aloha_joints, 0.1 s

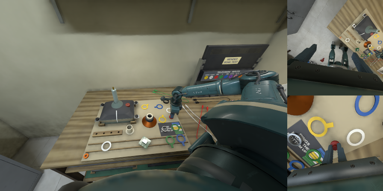R joints 85 82 -117 99 -97 58 -27, 357 -474 36, 1 -1 -100, 71 -70 1, 14. L joints 146 11 -138 47 -31 108 -158, 500 181 564, 0 0 -100, 0 -100 0, 110. Torso joints 423. Base. Head -34 39. Camera 100 -49 582, 64 -44 -62, -57 -82 0
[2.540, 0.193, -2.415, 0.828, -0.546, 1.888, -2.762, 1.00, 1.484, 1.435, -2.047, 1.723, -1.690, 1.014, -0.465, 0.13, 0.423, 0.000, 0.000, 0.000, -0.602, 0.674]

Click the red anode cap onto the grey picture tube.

[2.541, 0.194, -2.415, 0.829, -0.546, 1.888, -2.761, 1.00, 1.500, 1.444, -2.034, 1.741, -1.691, 1.044, -0.459, 0.00, 0.423, 0.000, 0.000, 0.000, -0.601, 0.674]
